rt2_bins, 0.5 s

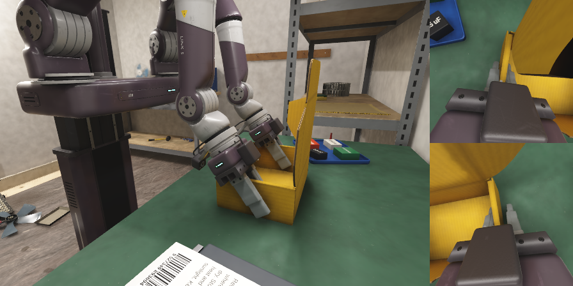R 499 -151 892, 59 -2 -81, -4 -100 0, 25. L 503 80 891, 59 -2 -80, -3 -100 -1, 13. Base. Camera 582 -517 1126, -42 86 -29, 90 43 -2

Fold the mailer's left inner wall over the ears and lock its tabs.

0 129 128 126 128 128 128 134 128 128 126 129 128 128 135 128 128 128
